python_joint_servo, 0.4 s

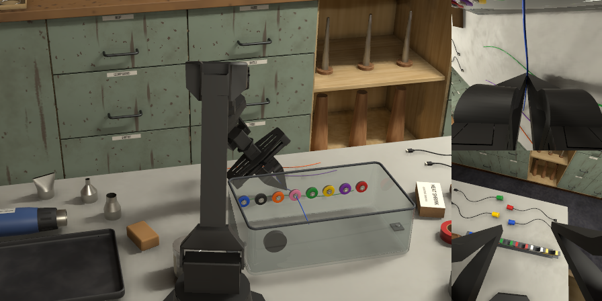R joints -6 -55 146 8 43 158, 296 -476 200, 72 2 -69, 16 -98 15, 66. L joints 20 21 111 50 50 -11, 411 212 27, -6 -61 -79, -7 79 -60, 0. Camera -869 737 861, 84 -26 -48, -30 -95 0
right.servo_j([-0.102, -0.952, 2.554, 0.133, 0.743, 2.752])
right.gripper.move(0.066)
left.servo_j([0.355, 0.364, 1.931, 0.876, 0.876, -0.192])
left.gripper.move(0.000)

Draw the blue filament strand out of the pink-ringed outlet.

left.servo_j([0.355, 0.344, 1.927, 0.878, 0.849, -0.216])
